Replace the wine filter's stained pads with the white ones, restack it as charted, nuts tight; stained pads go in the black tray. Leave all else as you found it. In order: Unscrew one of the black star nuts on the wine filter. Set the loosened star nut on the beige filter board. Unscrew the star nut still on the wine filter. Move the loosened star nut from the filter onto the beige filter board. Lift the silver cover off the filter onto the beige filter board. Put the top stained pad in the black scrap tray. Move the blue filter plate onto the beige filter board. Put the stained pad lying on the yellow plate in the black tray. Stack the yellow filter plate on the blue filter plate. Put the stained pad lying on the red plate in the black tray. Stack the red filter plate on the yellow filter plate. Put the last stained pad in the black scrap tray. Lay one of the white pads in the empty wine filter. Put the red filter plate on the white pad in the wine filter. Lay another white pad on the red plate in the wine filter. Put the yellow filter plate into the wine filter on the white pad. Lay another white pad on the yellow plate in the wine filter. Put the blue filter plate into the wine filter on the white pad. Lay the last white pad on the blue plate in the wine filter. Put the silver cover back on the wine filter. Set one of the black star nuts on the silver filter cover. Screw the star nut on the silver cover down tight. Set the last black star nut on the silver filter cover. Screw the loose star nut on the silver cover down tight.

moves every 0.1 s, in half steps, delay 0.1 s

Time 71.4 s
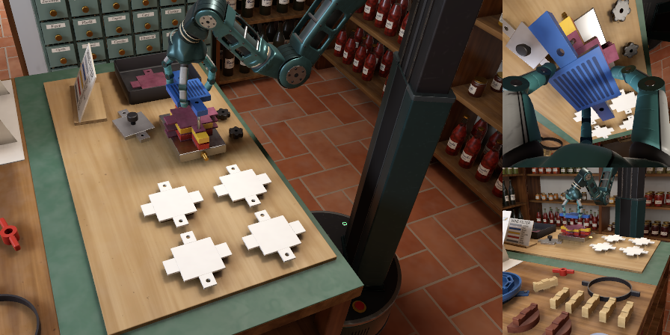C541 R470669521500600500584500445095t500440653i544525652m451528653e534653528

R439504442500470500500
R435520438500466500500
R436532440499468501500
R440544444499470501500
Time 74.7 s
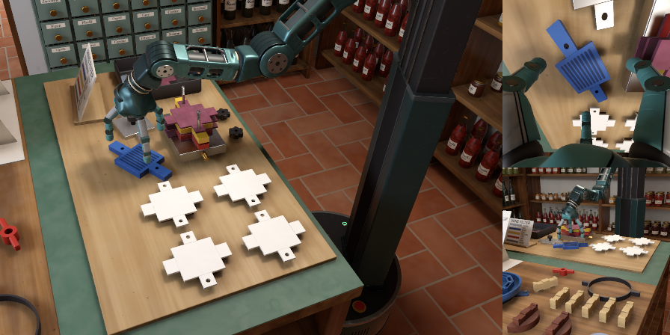C541 R442689496499600500599501489133t500425653i565537653m435537653e521641519

R552428548501524499500
R567450561500532497500
R577480571500536497500
R579500573501538499500
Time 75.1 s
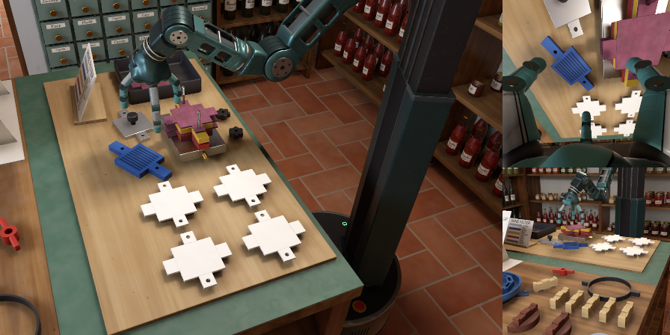C541 R453673505499600500596501473134t500425653i565538653m435537653e525645522

R578512572501536499500
R574514568500534497500
R554500550500526497500
R533486532503518497500
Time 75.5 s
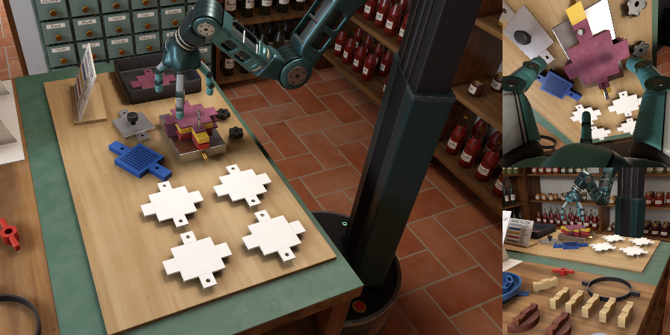C541 R469674520499600499586501449134t500425653i565538653m435537653e536654529

R514486514
hold
hold
hold
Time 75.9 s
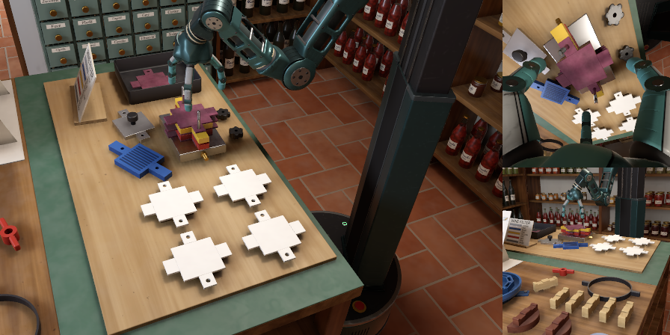C541 R474671524500600501581500442134t500425653i565538653m435537653e537655530

R500522500
R501544501
R501564501
R500570500
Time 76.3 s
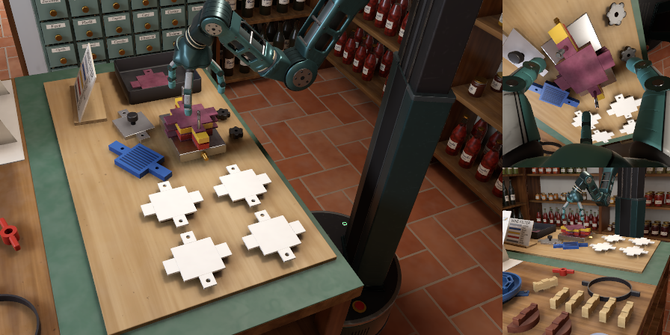C541 R474676524500600501581500442134t500425653i565538653m435537653e540656530

R500562500
R500544500t500504500i498499500m502499500
R500526500499502501500t500510500i493496500m507496500
R500512500t500512500i490494500m510494500
